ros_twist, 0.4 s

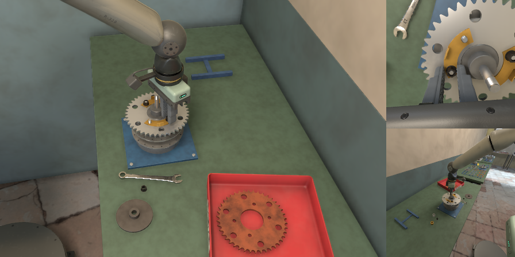R 601 -16 123, 0 0 -100, -42 91 0, 17. Camera 487 -669 777, 18 66 -73, 97 -22 4

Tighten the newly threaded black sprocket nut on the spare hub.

twist: {linear: {x: 0.000, y: 0.001, z: 0.020}, angular: {x: -0.01, y: 0.00, z: 1.31}}
gripper: {position: 0.017}
